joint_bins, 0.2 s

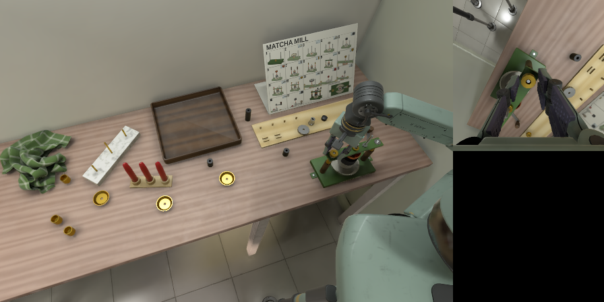R joints 52 107 -59 127 -57 103 -64, 527 94 162, 0 0 -100, 53 84 0, 32. Torso joints 611. Base. Camera 30 364 941, 50 8 -86, 14 -99 -1

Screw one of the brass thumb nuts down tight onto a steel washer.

128 127 129 129 127 129 50 69 128 128 128 128
